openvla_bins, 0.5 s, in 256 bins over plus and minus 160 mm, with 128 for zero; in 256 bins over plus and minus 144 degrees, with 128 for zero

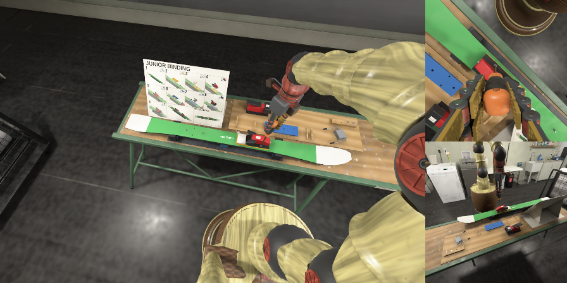R 233 -60 728, -2 47 88, -82 50 -29, 31. Base. Camera 870, 0 -46 -89

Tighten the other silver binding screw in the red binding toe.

128 127 128 128 102 79 42 128 128 128
